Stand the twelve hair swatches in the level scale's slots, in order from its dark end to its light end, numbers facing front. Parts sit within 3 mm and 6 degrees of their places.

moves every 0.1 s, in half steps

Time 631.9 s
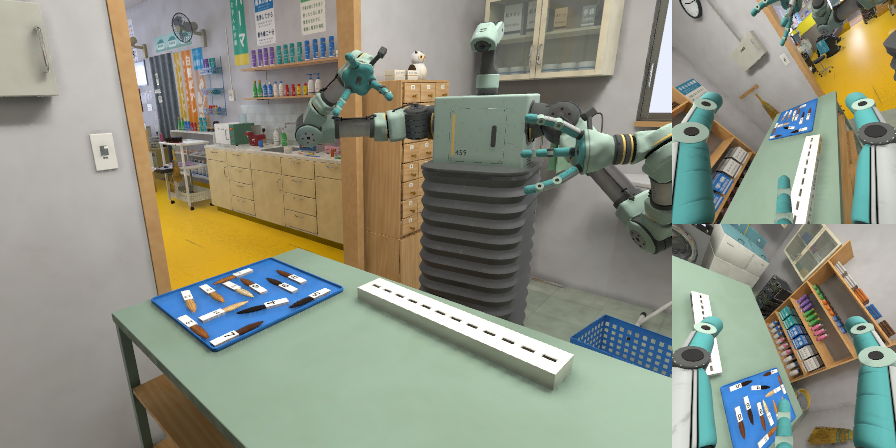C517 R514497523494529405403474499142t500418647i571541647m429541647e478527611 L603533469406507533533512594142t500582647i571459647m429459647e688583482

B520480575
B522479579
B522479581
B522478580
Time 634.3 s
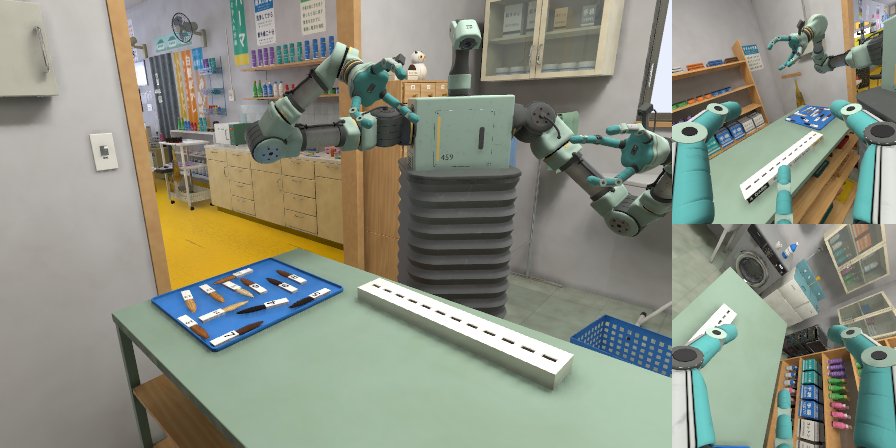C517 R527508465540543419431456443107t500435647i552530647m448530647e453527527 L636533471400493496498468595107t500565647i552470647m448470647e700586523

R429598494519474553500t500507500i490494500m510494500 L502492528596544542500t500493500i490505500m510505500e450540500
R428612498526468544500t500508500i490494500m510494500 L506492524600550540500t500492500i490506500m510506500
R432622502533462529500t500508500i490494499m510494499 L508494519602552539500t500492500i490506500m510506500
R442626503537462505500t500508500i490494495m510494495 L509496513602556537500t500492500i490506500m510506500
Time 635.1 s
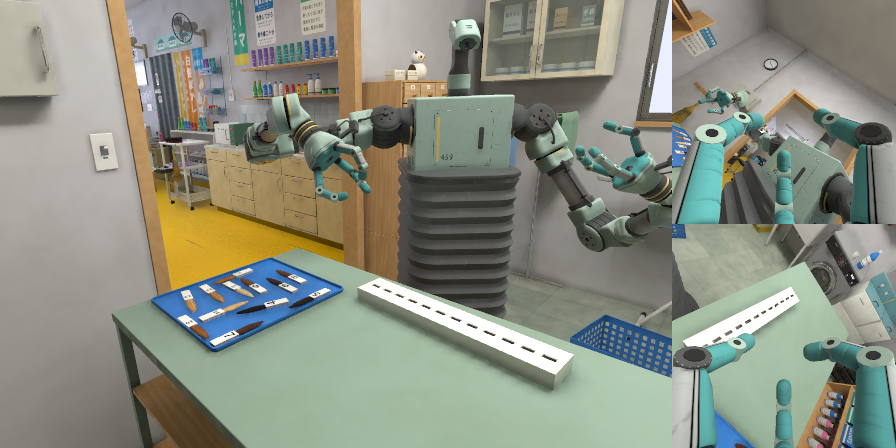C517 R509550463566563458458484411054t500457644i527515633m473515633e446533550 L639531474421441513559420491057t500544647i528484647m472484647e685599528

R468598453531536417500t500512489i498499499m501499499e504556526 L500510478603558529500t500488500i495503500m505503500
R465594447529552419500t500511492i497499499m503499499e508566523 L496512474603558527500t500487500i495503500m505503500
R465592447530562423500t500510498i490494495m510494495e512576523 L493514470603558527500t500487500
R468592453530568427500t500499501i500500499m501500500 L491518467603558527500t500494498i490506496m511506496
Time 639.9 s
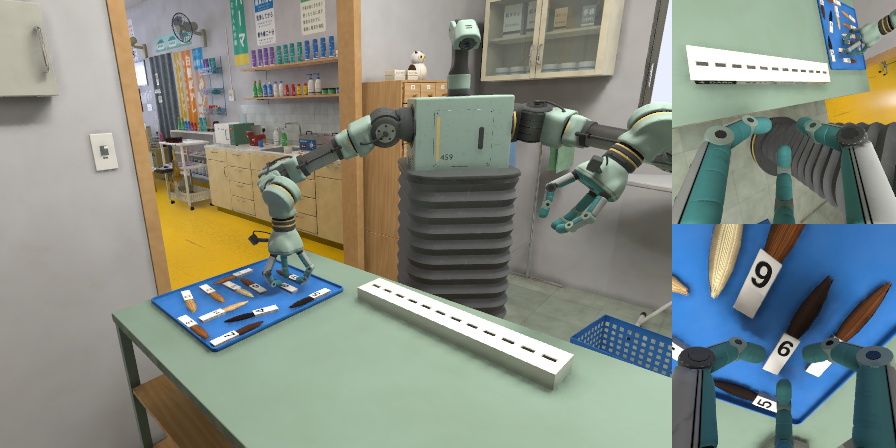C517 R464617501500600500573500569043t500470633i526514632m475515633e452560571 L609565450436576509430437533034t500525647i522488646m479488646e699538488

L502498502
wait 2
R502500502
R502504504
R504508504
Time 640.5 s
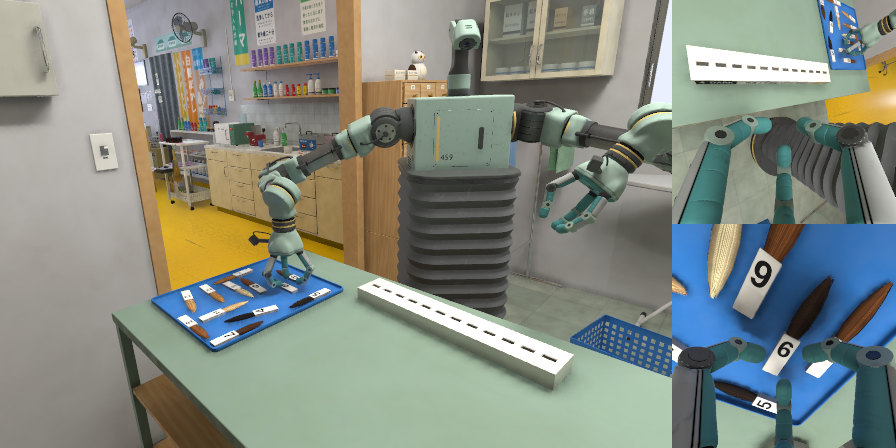C517 R464618501500600500573500569043t500470633i526514632m475515632e453560571 L609565450436576509430437533034t500525647i522488646m479488646e699538488

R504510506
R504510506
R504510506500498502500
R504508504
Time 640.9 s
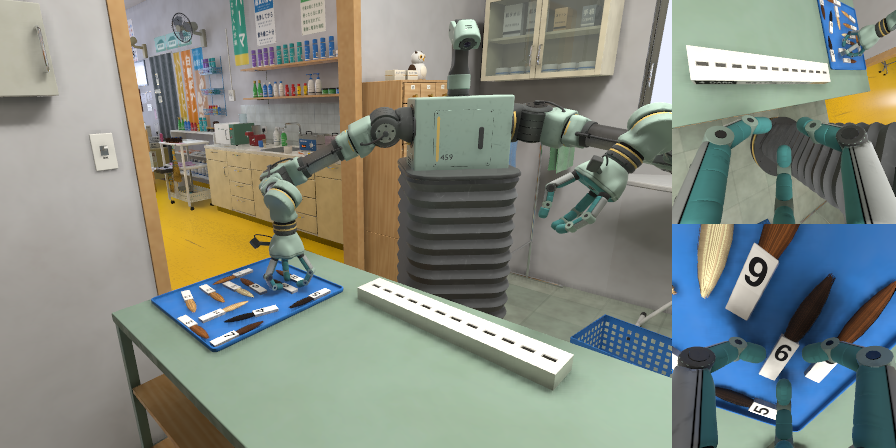C517 R465620501500600500572500569043t500470633i526514632m475515632e453562571 L609565450436576509430437533034t500525647i522488646m479488646e699539488

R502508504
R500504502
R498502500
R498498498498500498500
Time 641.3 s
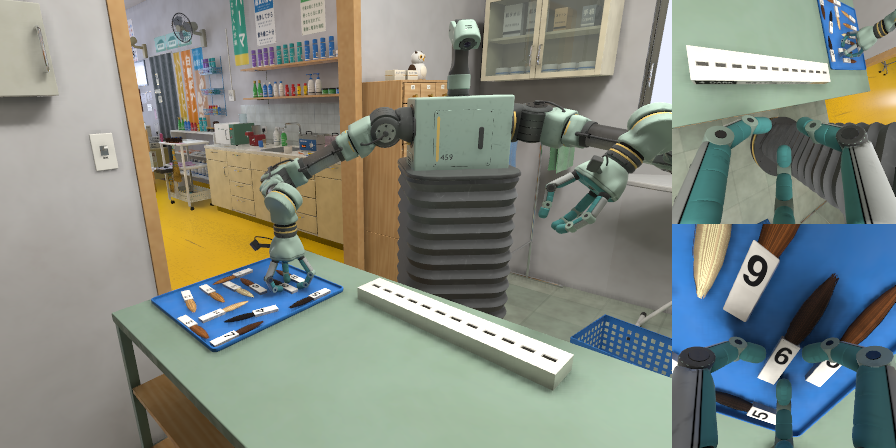C517 R465621501500600500572500569043t500470633i526514632m475515633e454563571 L609565450436576509430437533034t500525647i522488646m479488646e699539488

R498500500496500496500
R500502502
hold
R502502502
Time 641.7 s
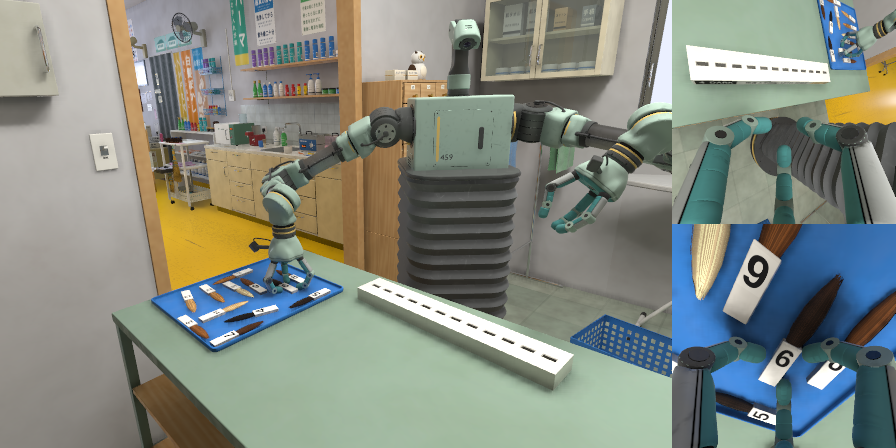C517 R464622501501600499572500569043t500470633i526514632m475515633e455564572 L609565450436576509430437533034t500525647i522488646m479488646e699539488

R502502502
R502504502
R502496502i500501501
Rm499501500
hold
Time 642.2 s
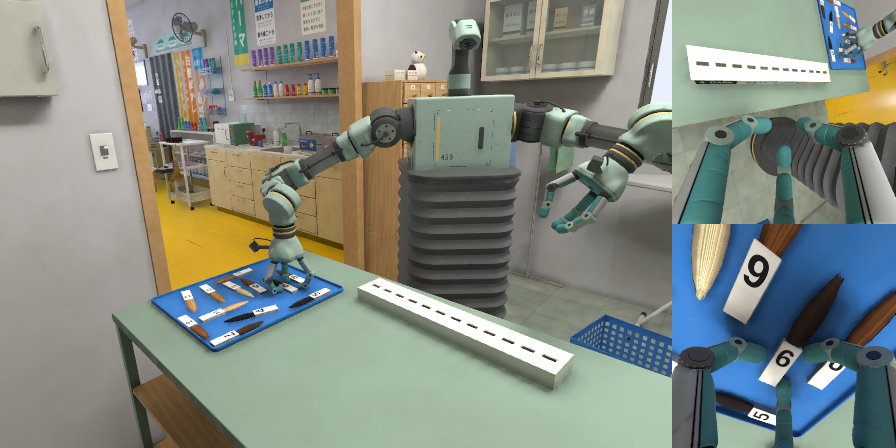C517 R464622501501600499572500569044t500470632i526515632m474515632e455564572 L609565450436576509430437533034t500525647i522488646m479488646e699539488

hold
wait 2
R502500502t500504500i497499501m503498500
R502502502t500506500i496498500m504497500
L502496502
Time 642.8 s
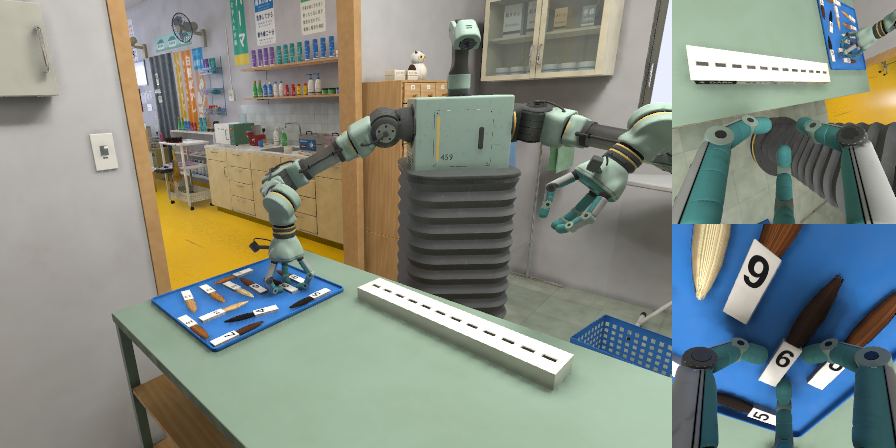C517 R464622501501600499572500569039t500473632i524514632m476514632e455564572 L609565450436576509430437533034t500525647i522488646m479488646e699538488

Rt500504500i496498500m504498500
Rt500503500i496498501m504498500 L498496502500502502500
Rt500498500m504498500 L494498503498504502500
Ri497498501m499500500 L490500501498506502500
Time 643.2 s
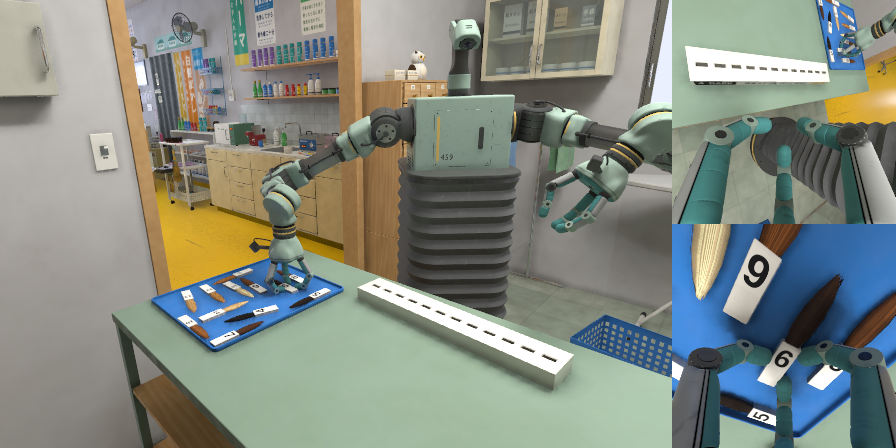C517 R464622501501600499572500569031t500476632i520512632m480512633e455564572 L609565450435576510431436533034t500525647i522488646m479488646e699539488

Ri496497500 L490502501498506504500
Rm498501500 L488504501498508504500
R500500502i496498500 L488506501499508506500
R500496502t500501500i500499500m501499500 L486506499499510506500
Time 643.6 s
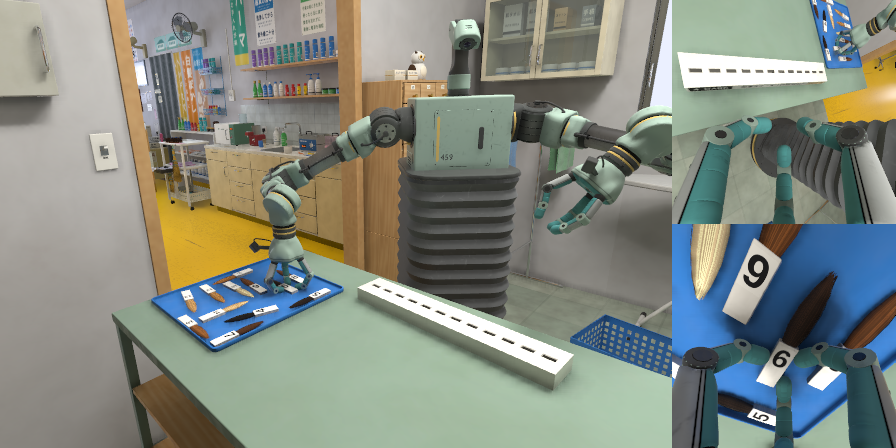C517 R464622501501600499572500569031t500474632i517510632m479512632e455565572 L606566450434574512434435537034t500525647i522488646m479488646e697540487

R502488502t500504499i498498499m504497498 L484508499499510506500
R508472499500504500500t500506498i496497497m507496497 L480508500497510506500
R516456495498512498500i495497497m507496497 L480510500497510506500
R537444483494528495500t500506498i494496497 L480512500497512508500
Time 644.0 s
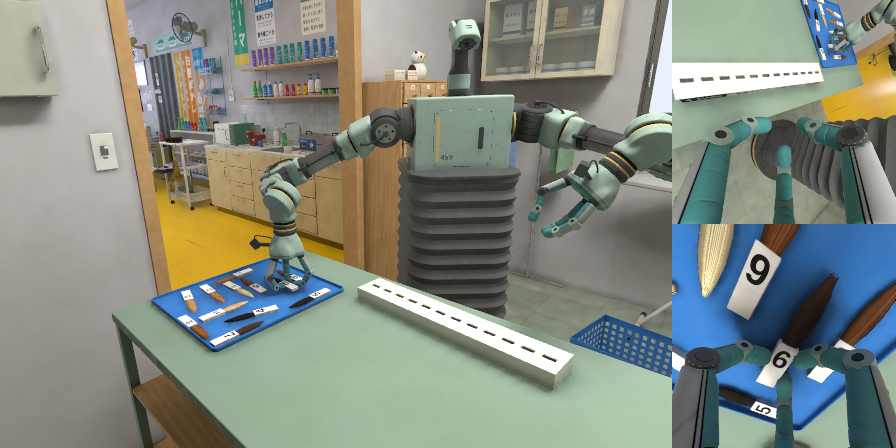C517 R465619500501600498574500568025t500476632i515510631m483511631e453561571 L603567449432572515438433542034t500525647i522488646m479488646e694543485

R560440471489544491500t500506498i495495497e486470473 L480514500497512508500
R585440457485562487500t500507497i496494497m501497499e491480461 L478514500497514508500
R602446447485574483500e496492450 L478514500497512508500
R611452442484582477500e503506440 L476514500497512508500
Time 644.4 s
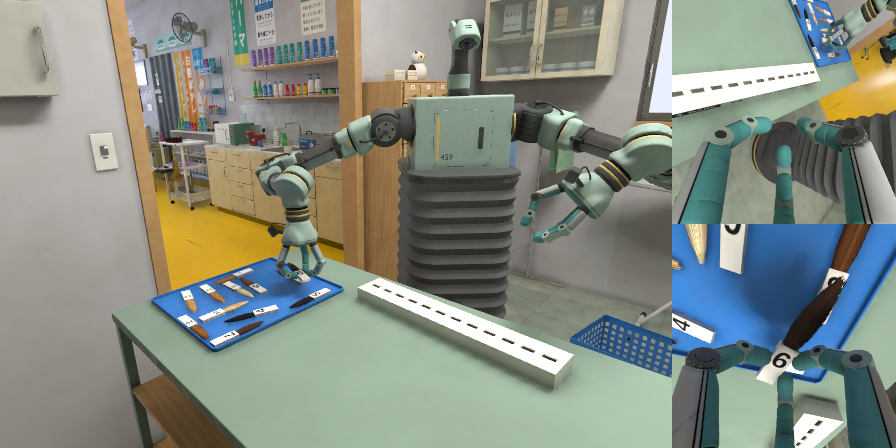C517 R478610493506599490591499541023t500477632i513510631m485510630e451557566 L599570449430569519445431548034t500525647i522488646m479488646e690546484

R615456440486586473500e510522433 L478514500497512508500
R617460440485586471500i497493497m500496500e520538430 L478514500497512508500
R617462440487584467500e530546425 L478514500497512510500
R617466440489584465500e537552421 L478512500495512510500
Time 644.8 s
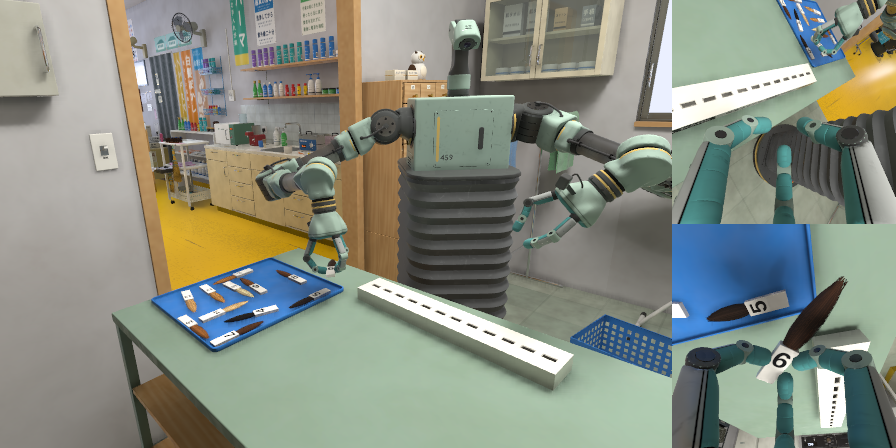C517 R498603482513596476599485492023t500477632i513510631m485510631e453561554 L594573449428566523452429552034t500525647i522488646m479488646e686550483

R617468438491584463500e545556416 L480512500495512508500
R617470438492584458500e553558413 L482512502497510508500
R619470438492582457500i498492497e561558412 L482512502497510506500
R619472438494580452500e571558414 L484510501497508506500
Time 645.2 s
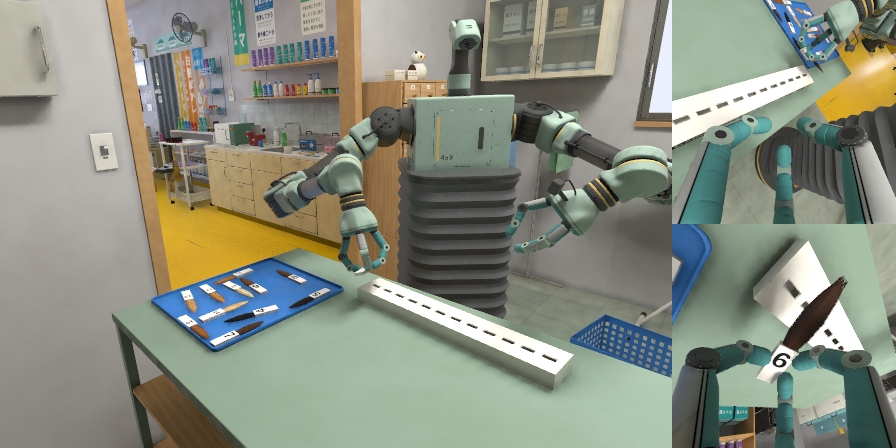C517 R518598471520591464577463449023t500476632i513510631m485510631e462571540 L591575448427563527460428557034t500525647i522488646m479488646e682553482

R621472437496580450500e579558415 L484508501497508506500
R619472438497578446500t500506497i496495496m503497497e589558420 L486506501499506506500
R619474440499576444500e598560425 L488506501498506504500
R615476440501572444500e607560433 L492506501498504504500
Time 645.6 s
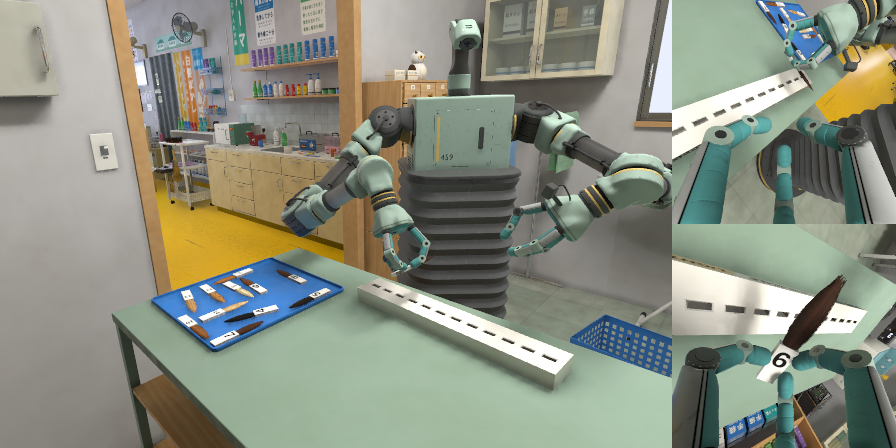C517 R538594459527583451532444423022t500476632i513510631m486510630e476580526 L588577448426561529464428559034t500525647i522488646m479488646e679555481

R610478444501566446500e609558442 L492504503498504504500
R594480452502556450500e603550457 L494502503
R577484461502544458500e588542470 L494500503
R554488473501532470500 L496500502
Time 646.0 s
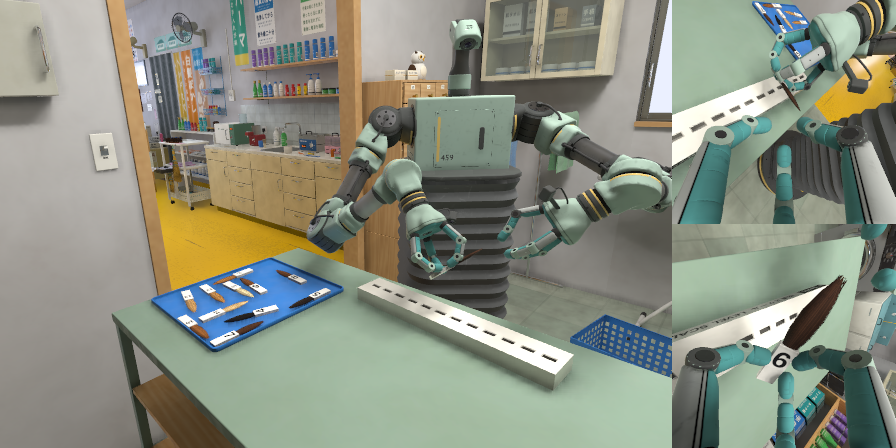C517 R556590450532575442487443419022t500476632i513510631m487510630e493589518 L587578448425559530467428561034t500525647i522488646m479488646e678557481

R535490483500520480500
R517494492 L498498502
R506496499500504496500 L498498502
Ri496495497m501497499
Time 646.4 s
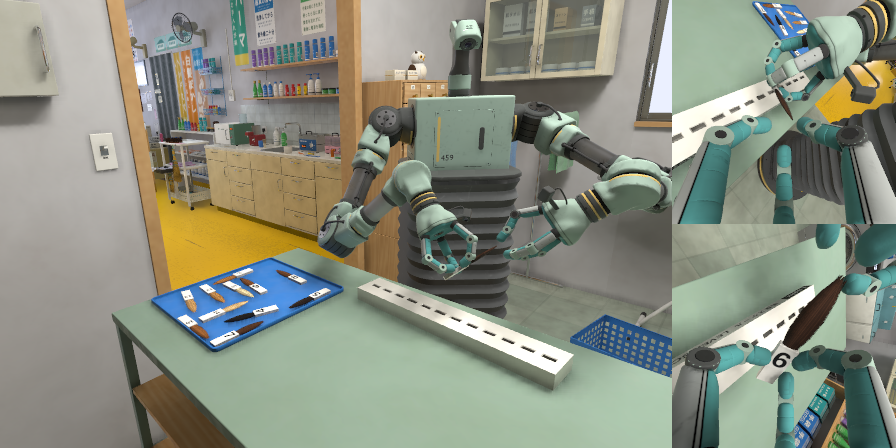C517 R560589447533572439475445421022t500476632i513510631m487510630e499591516 L586578448425559530467428560034t500525647i522488646m479488646e677557481

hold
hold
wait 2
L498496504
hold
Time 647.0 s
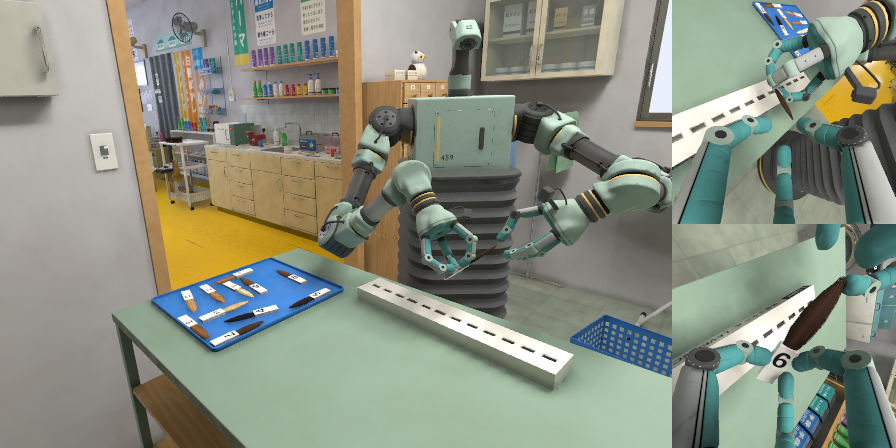C517 R560589447533572439474445421022t500477632i513511631m487510630e499591516 L586578448425559530467428560034t500525647i522488646m479488646e677557481

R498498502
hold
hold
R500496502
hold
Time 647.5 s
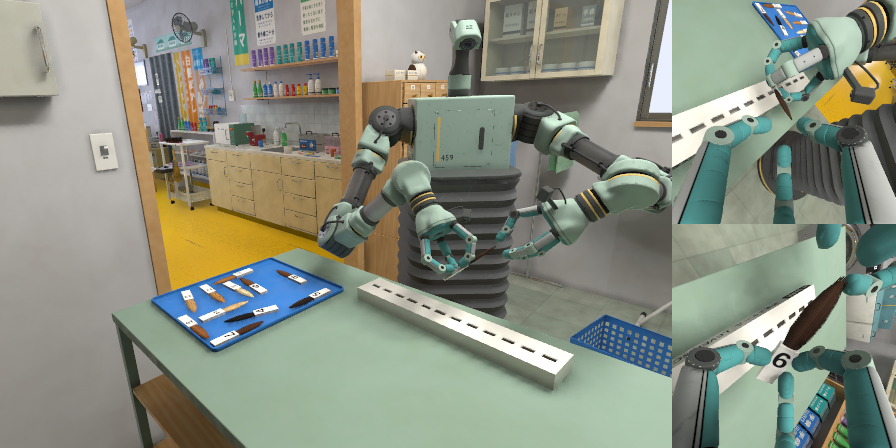C517 R560590447533572439475445421022t500477632i513511631m487510630e498591516 L586578448425559530467428560034t500525647i522488646m479488646e677557481

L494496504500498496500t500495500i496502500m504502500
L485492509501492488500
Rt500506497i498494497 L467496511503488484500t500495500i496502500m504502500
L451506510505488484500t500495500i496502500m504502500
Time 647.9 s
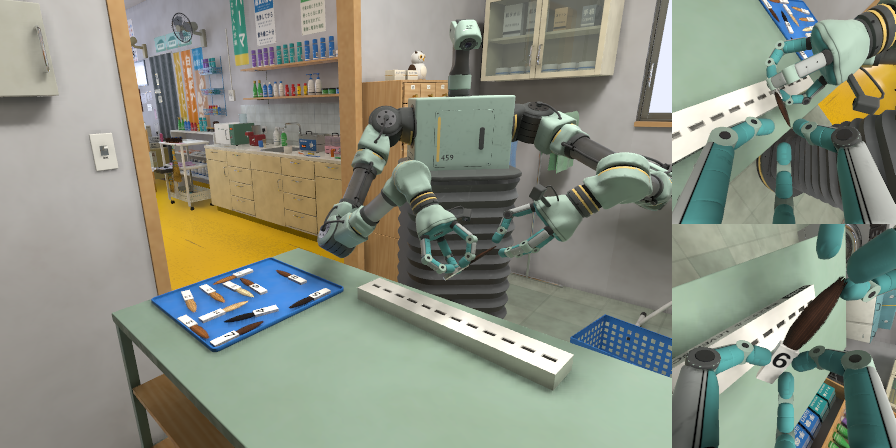C517 R560589447533572439475445421022t500477632i513510631m487510630e498591516 L583578449428564527459429558025t500520647i518490646m482490646e677555480

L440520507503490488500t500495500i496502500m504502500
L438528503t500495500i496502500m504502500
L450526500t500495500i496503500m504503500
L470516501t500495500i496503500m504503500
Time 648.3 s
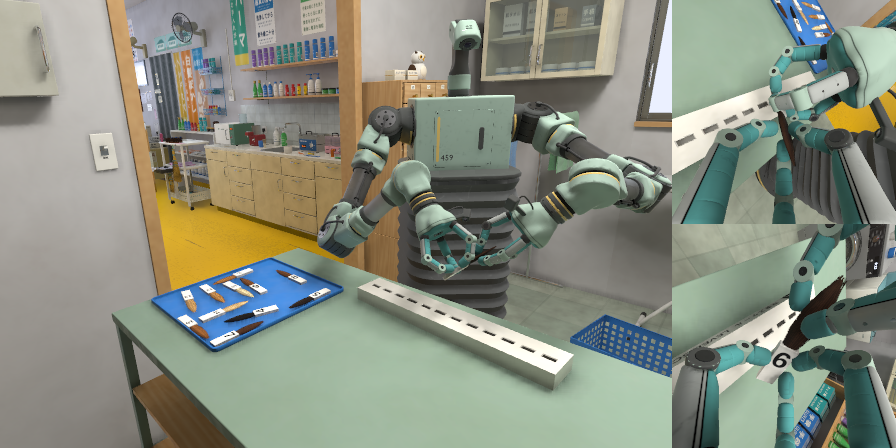C517 R560590447533572439474445421022t500477632i513510631m487510630e498591516 L573583449430567526455431556014t500514647i513492647m487492647e669555478

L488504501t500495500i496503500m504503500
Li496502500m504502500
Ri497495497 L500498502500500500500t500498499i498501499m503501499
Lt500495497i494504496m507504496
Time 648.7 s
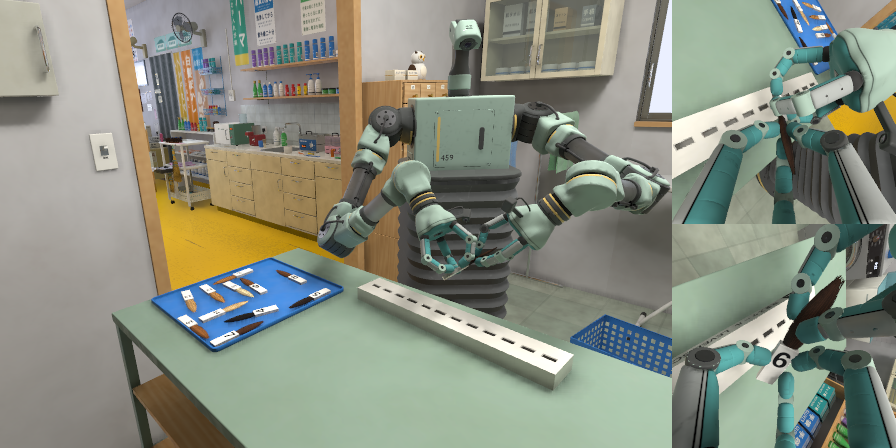C517 R560590447533572439475445421022t500477632i513510631m487510630e498591516 L572583449430566526455431556009t500512647i511493647m489493647e668556477

L498498502t500492495i491506494m510506493
Lm508506495
hold
Rt500505498i498496498 Li493505496m506506496
Rt500502500i499499500m500499500
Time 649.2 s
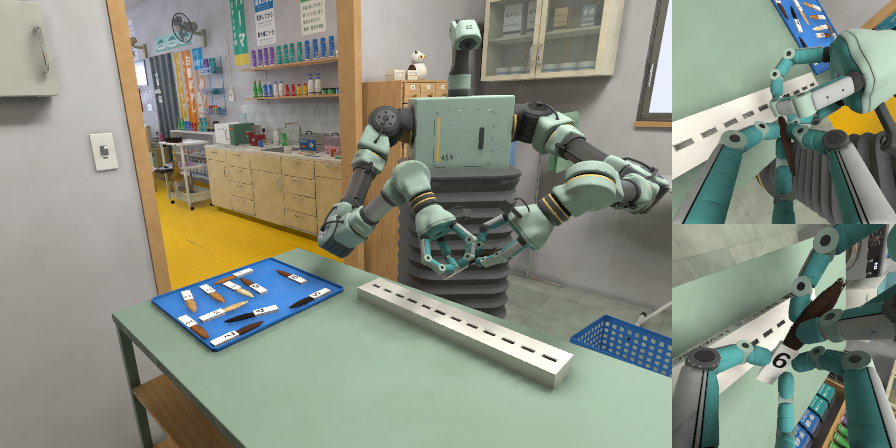C517 R560590447533572439475445421022t500477632i512511631m487510630e498591516 L572583449430567526455431556007t500511646i510494646m491494646e667556477

Rt500499500i501500500m499500500
Rt500498500i502501500m498501500
R500496504t500496499i503501500m497502500
R495490508t500496500i504502500m496503500 L502498504i494506496m506507496
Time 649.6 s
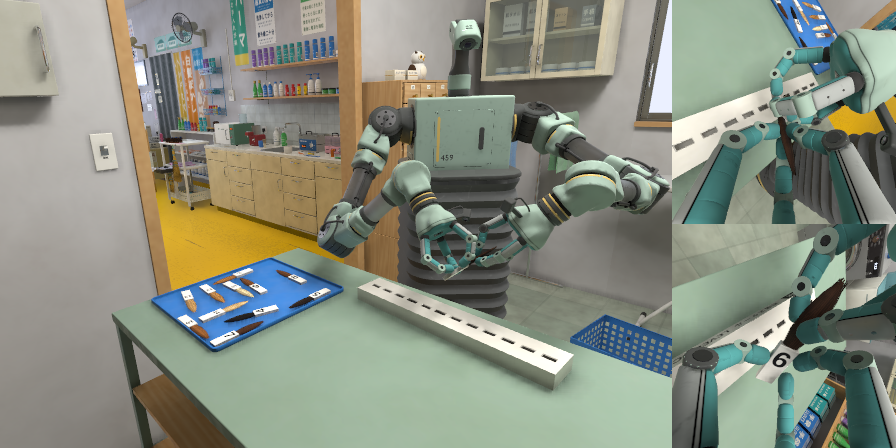C517 R560589447533572439474445421026t500474633i514512631m485511630e498591516 L572583449430567526455431556007t500511646i510493646m491494646e667556477

R483484517502502500500t500493500i511504501m491504501 L504496504
R459482532506506499500t500497500i510503501m491503502 L508492501494502499500
R429484542512510499500i508502501 L512486497488508495500
R396492553518514500500m496501501e405456540 L511484491479514492500
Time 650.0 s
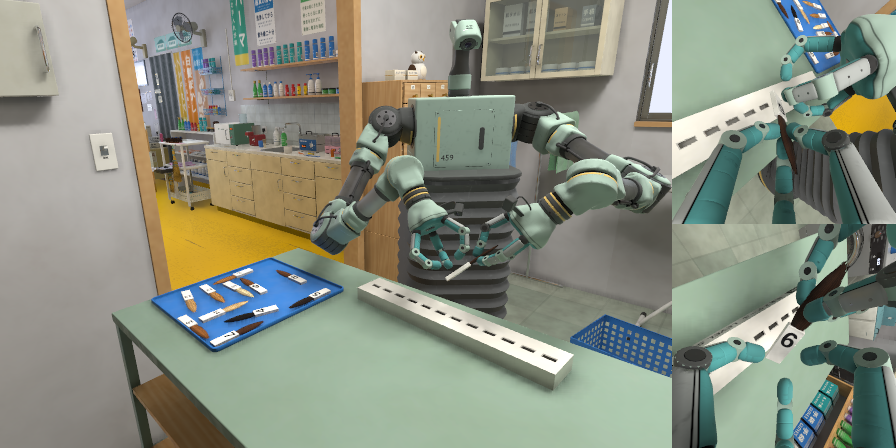C517 R554587451531574441472447420042t500469632i524515632m476515632e492588518 L573582449431568525455432558007t500511646i510494646m490494646e668555477

R371500559524518502500e389446558 L509484487471520486500i495507496m506506496
R355508563526520502500i501500500e384442578 L506484481460528483500
R351512563528522502500e389438588 L506484475452538478500
R351518561528524504500e400436595 L505484469447548472500
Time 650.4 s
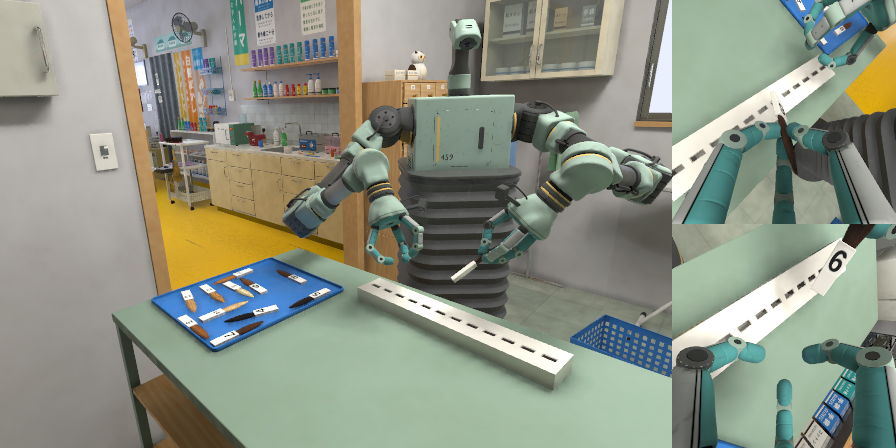C517 R530589461525582449463459417044t500469632i525515632m475515632e472579530 L575580445441578519460451577007t500511646i510494645m490494646e665549474

R350520559529524506500e412434596 L503484466443556467500
R350522557527526506500e424434597 L503486460440566459500
R350524557527526506500e436434596 L502490458442572455500
R350524555525526506500e448436591 L500492456447578448500
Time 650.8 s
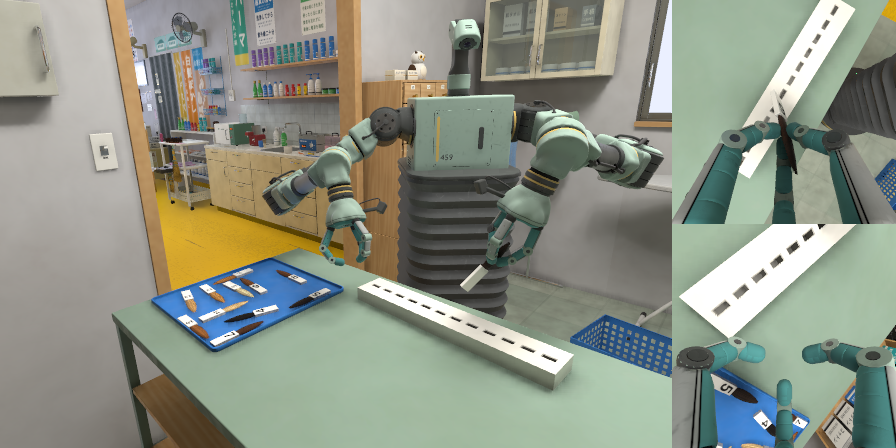C517 R504593471515590460451472417044t500469632i525515632m475515632e458567548 L576579438466594507487488598007t500511646i510494645m490494646e654539470

R350526555525526508500e459438582 L500494454453580446500
R352528555525526508500e468446573 L498498454461582443500
R352530555525528510500e477456560 L500504456467580443500
R352532555523528510500e486468551 L498510458475574442500m505506496
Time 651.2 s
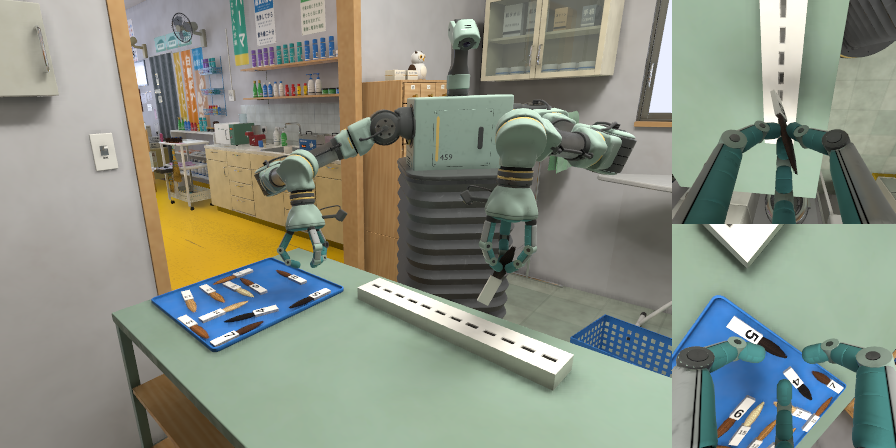C517 R477599481507596472440482422044t500469632i526515632m475515632e451557562 L576579429498600492534509594007t500511646i510494645m490494646e638531469

R352536555523528512500e493482541 L499516464483566445500
R354540553521528512500e499492530 L499524470490556451500
R360544552521528512500e502502518 L500532476492546458500i496507497m504506497
R378550547517524513500e505512508 L501544484495532470500
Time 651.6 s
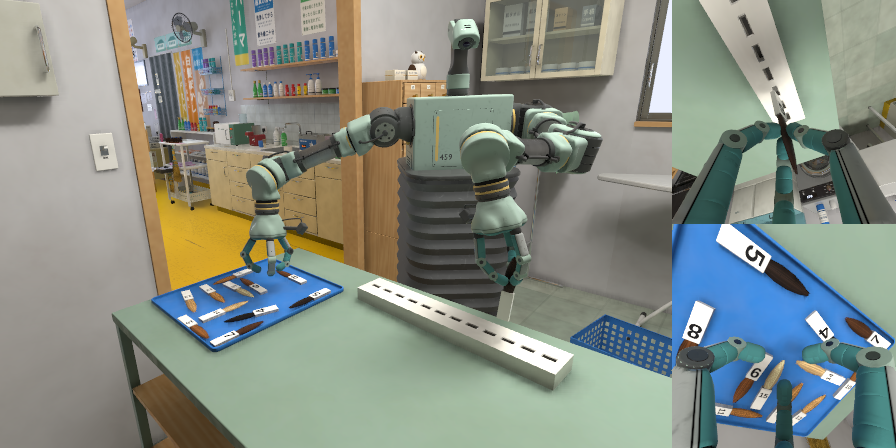C517 R451606490497599485428487431044t500469632i526515632m475515632e450555569 L576583422523595480567500575007t500512646i510494645m490495645e623532471

R401552539515520511500e508522499 L501548490498520482500
R438550525 L502542496499510492500
R469538515504506506500 L502528500
R491522507 L502514504
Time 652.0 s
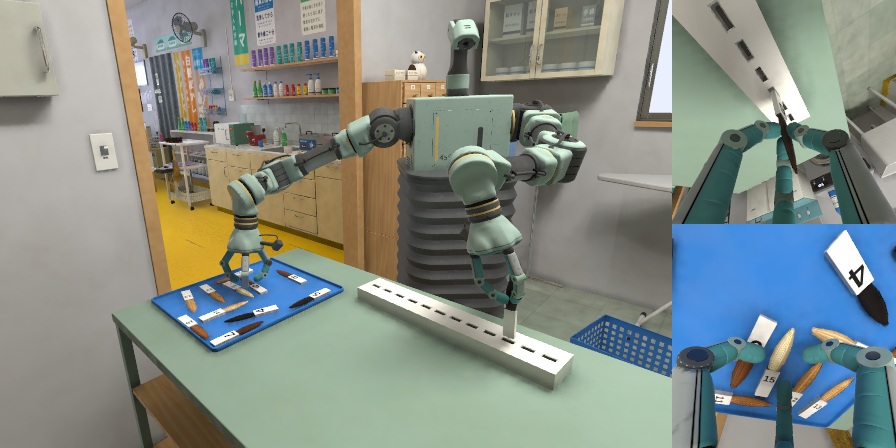C517 R437615495492599492423489437044t500469632i526515632m475515632e452559570 L576591420529593477573494568007t500512646i510495646m490495646e618537473

hold
hold
hold
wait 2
L504496504
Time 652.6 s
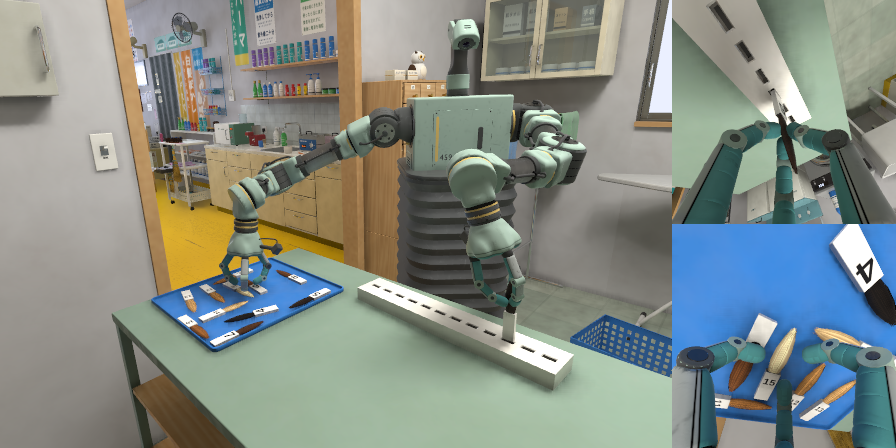C517 R437616495491599492423488437044t500469632i526515632m475515632e452560570 L576592420529593477573494568007t500512646i510495646m490495646e619537473

R504496502
hold
Lt500491496m503507497
hold
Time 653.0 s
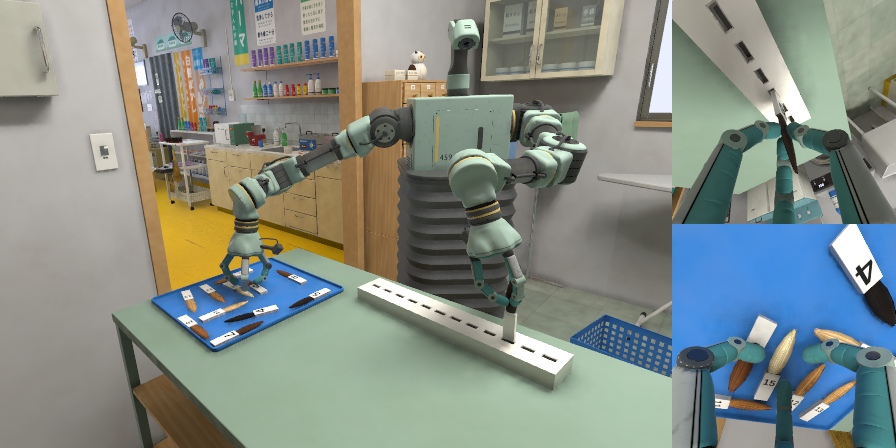C517 R437616495491599492423488437044t500469632i526515632m475515632e452560570 L576592421529593477573494568007t500512646i510495646m490495646e619537473

hold
R502496504 L504498504498502502500
R504498506 L506498503499508506500
R504500506 L506502503499510508500
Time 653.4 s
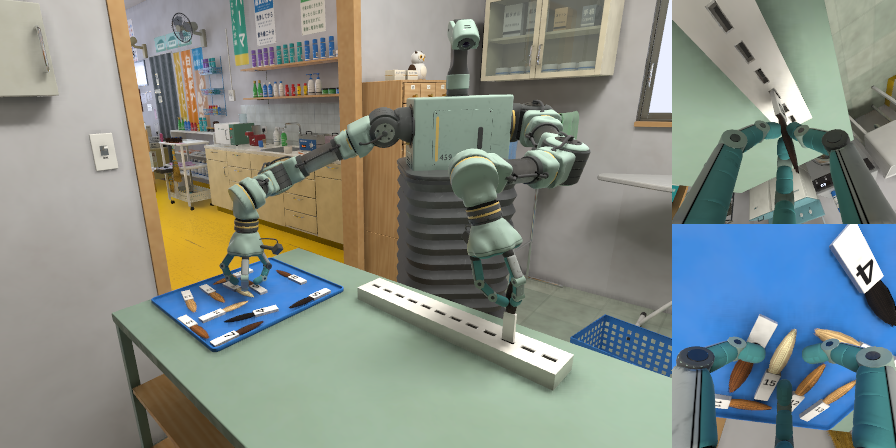C517 R437617495491599492423488437044t500469632i526515632m475515632e452560570 L576592421526593476575496566007t500512647i510495646m490495646e620538473

R506500505502498500500 L506504503499508506500
R504500504 L502508504
R502502504 L502510504
R500504504 L502512502
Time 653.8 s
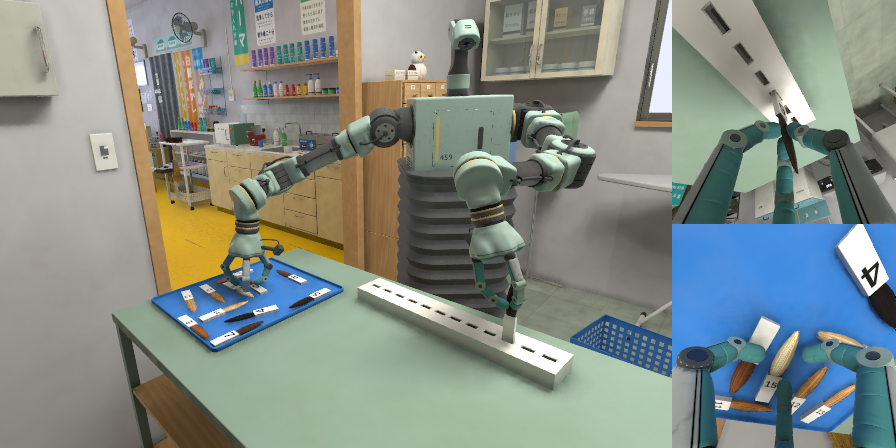C517 R438617495491599493424488436044t500469632i526515632m475515632e452560570 L576594420524594475576498565007t500512647i510495646m490495646e623539472

R502504504 L502512504
R502502502 L502510504
R504502502 L504510504
R502502502 L504510502
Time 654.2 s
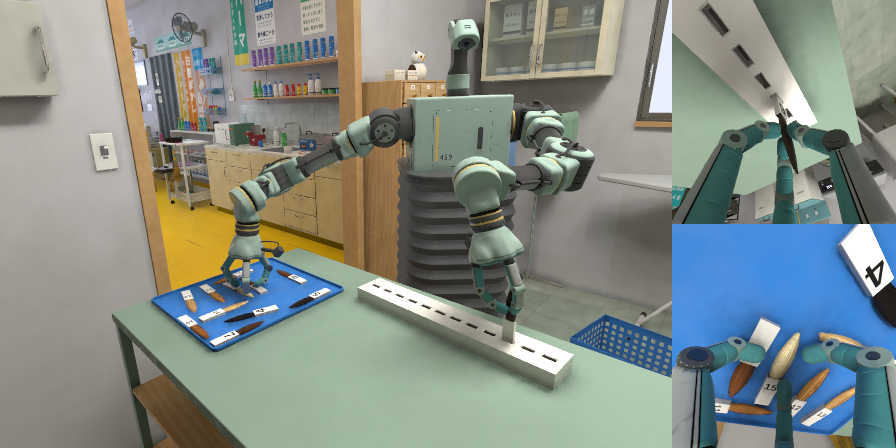C517 R438618495491599493424488436044t500469632i526515632m475515632e453561570 L576596421524594475576498565007t500512647i510495646m490495646e623541472

R502504504 L504512502
R502504504 L502510504
L502506504
hold
hold
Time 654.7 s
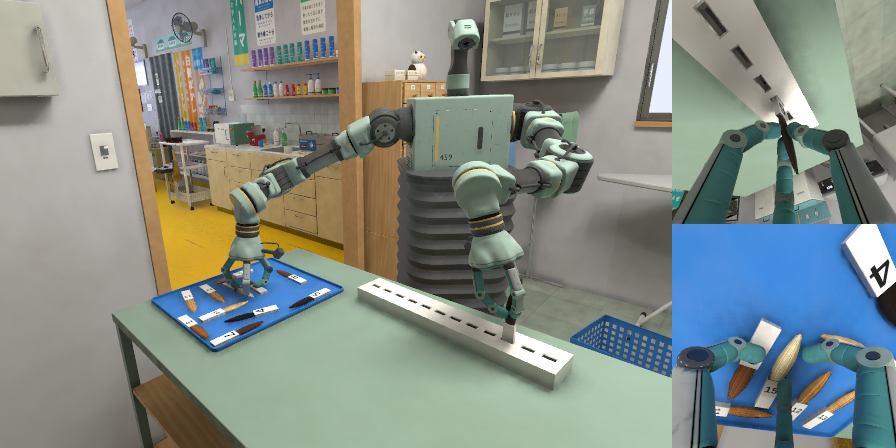C517 R438619496491599493424488436044t500470632i526515632m475515632e453561570 L577598420524594474576498565007t500512647i510495646m490495646e623542473

Rt500500501
hold
Lt500493496i498505498m502504498
R506500505 Lt500497499i499502500m501501500
R513502509 L502500504500502500500t500501500i501500500m499500500
R517502513 Lt500502500i502499500m498499500
R517500515 Lt500503500i503499500m497499500
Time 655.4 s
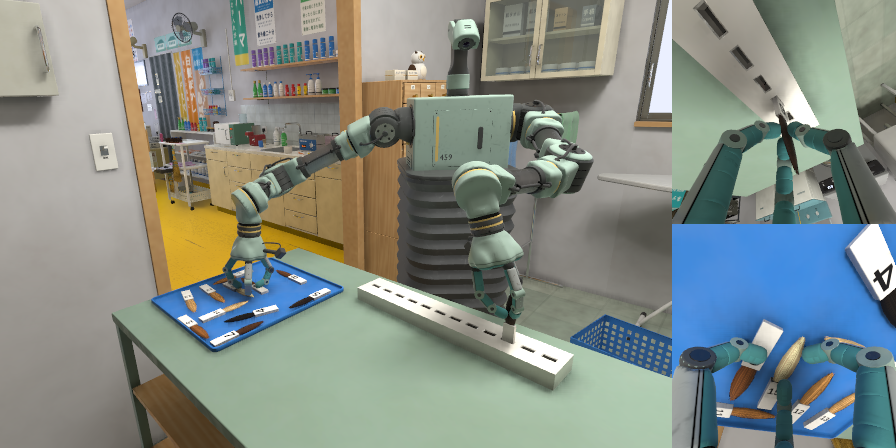C517 R439620496491599493424488436042t500472632i526515632m475515632e453561571 L576598420524594474577498564010t500514647i510494646m489494646e623542473

R515492513 Lt500504500i505498500m496498500
R513484513502500498500t500497502 Lt500511500i511494501m491494501
R519484516507500491500 L502484504i509495501
R526490522511500485500t500499500 L504466504500496502500
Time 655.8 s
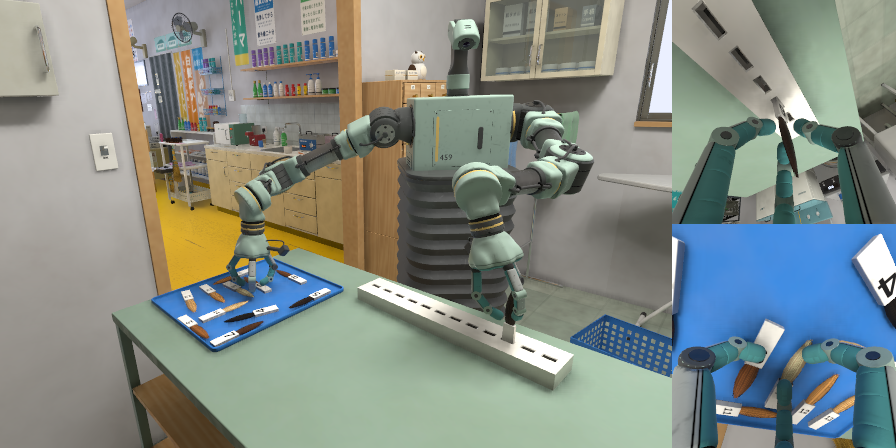C517 R441618498493600494424491436044t500469633i526515632m475515632e452560572 L576598421524594474577498564028t500523647i519489646m482490646e623542473

R526500522511500485500 L511436509505486508500t500502500m497498500
R519504516509500489500t500501499 L519412514509472515500i501499500
R511504511e501506492 L530400526516448525500
R506502505 L539404535525428530500
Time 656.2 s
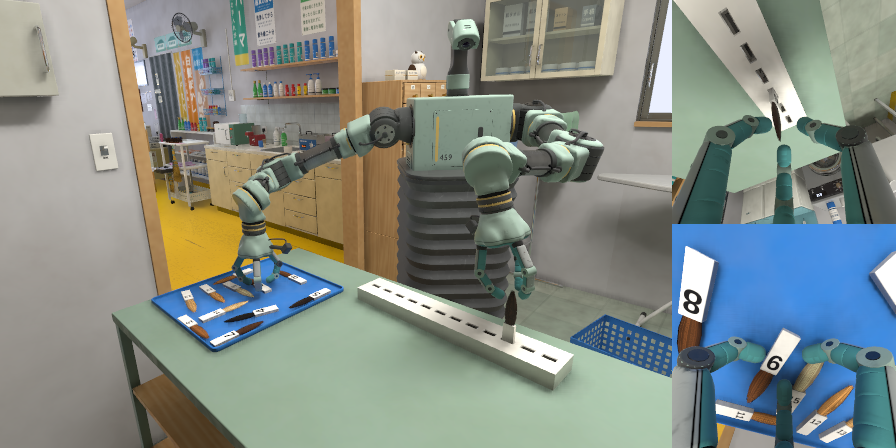C517 R445619501500600500423500436044t500470633i526515632m475515632e451557572 L579586422520596482567500574034t500525647i522488647m479488646e627534470

L543422538529420530500
L541440537530424524500
L532460527523442516500
L522474520517460511500
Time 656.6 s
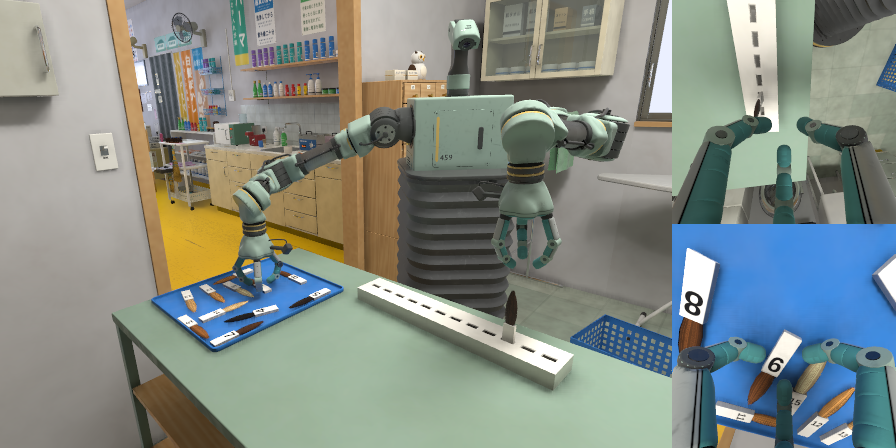C517 R445620501500600500423500436044t500470633i526515632m475515632e452558572 L585575429508600504529494596034t500525647i522488647m479488646e637524468

L511486511510478505500
hold
hold
hold
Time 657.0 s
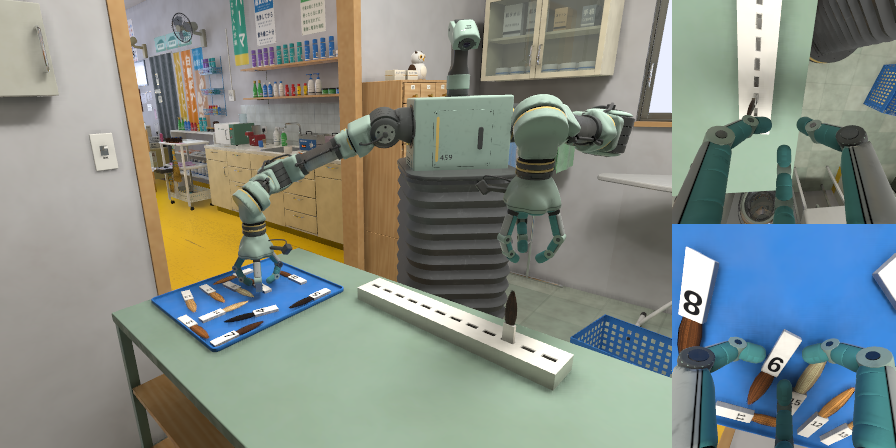C517 R445620501500600500423500436044t500470633i526515632m475515632e452558572 L586573430505599509520490598034t500525647i522488647m479488646e638523468

L504498504
hold
hold
hold
